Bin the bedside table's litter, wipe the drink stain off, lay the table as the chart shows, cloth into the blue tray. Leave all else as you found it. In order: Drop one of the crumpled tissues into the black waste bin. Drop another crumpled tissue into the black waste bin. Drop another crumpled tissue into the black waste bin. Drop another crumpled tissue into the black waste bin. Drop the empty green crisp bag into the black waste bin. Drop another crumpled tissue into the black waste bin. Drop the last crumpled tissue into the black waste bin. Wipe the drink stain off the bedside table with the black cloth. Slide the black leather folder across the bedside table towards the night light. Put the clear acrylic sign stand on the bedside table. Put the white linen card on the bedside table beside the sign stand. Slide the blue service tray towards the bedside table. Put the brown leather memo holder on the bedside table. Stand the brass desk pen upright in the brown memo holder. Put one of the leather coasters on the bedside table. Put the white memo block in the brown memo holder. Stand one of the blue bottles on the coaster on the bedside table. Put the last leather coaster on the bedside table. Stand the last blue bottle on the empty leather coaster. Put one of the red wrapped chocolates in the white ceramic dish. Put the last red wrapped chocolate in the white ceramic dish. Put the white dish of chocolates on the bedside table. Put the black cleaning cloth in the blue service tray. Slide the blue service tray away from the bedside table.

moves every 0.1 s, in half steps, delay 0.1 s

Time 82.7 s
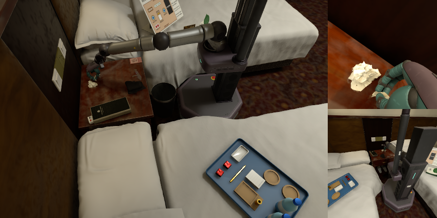C554 R381745498499600500401500486000t516544620i523558623m506558623r490541557l478541552e495674499

R515444507t500504499i500496499m500496499r499501499
R542438514500498500500t500505499r499501499
R571452524i499496499m500496499
R600468529498496500500t500506498i499496499r500501500e547380446
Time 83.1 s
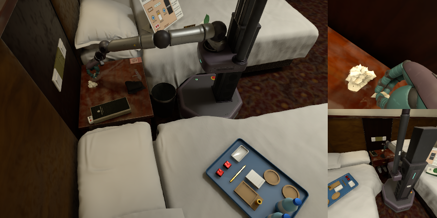C554 R383738499499600500401499486000t516545620i523557624m506556623r490542556l478542551e497667495

R621478536500496498500i499495499m500496499e555372460
R635482540500494498500t501507498e557370476
R643486542500494498500m499495498
R645490542500494498500i499495498
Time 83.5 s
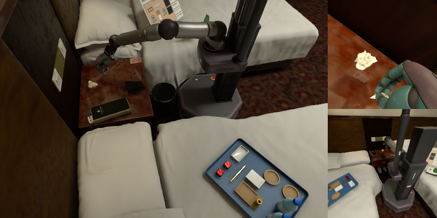C554 R401733504499600500401499484000t516545621i523556624m507556624r490543556l478542551e505646488

R644494544t501508497i499494498m499494498
R644500544500496498500
R644504546500496498500m500495498
R642510546
